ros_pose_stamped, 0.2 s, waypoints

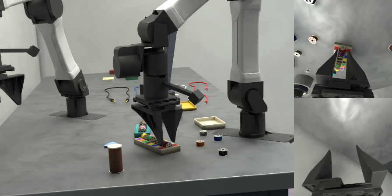R 388 -220 921, 0 0 -100, -2 100 0, 75. L 275 182 834, -4 -7 -100, 92 -40 -1, 30. Camera 1172 770 1137, -80 -57 -19, -57 82 -6
right_pose: {position: {x: 0.3881, y: -0.2201, z: 0.9212}, orientation: {x: -0.010, y: 1.000, z: 0.002, w: 0.001}}
right_gripper: {position: 0.0750}
left_pose: {position: {x: 0.2755, y: 0.1822, z: 0.8339}, orientation: {x: 0.835, y: 0.548, z: -0.036, w: 0.020}}
left_gripper: {position: 0.0296}

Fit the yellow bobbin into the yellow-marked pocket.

right_pose: {position: {x: 0.3882, y: -0.2201, z: 0.9212}, orientation: {x: -0.010, y: 1.000, z: 0.002, w: 0.001}}
left_pose: {position: {x: 0.2690, y: 0.1706, z: 0.8412}, orientation: {x: 0.835, y: 0.550, z: -0.024, w: 0.015}}
